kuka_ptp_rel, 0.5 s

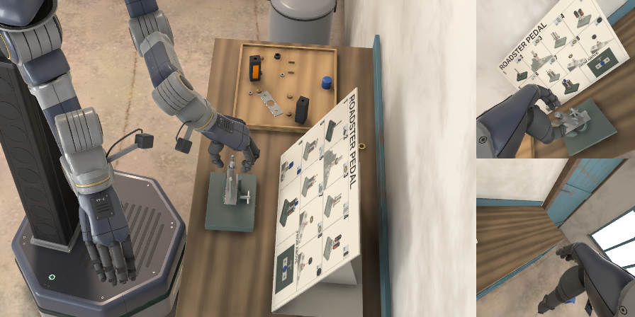R joints 41 33 9 118 -9 -114 -1, 341 -501 312, 0 0 -100, 57 -82 0, 96, tips 15 -12 123, 21 106 124, 4 106 125, -13 107 122, -28 104 102. L joints -46 37 -15 69 -28 -91 65, 457 -146 150, 3 3 -100, -98 -18 -3, 38, tips 15 -20 124, 24 -73 125, 7 -73 125, -10 -41 62, -22 -40 57. Torso joints 670. Base. Camera 715 -1166 1524, -14 60 -79, 97 25 1

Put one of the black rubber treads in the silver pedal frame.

R: PTP_REL {A1 0.03, A2 0.01, A3 0.02, A4 -0.07, A5 0.03, A6 0.05, A7 -0.02}
L: PTP_REL {A1 8.37, A2 -12.94, A3 1.58, A4 21.00, A5 -1.44, A6 -3.86, A7 -9.00}
L: GRIP(38.7)
L: SET_ring({ring_x 0.0, ring_y 0.1, ring_z 1.5})
